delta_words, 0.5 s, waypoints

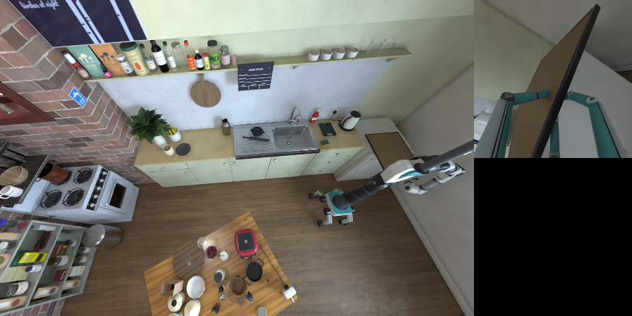R 1833 1707 815, 27 18 95, -7 98 -17, 8, tips 0 -14 198, 4 8 196, -4 8 196. Base. Camera 1698, -3 87 50, 100 4 0

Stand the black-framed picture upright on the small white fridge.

R right 3 up 50 near 4 tipnear 4 tipright 2 open 14t500526490i478482487m522482487 B500500500
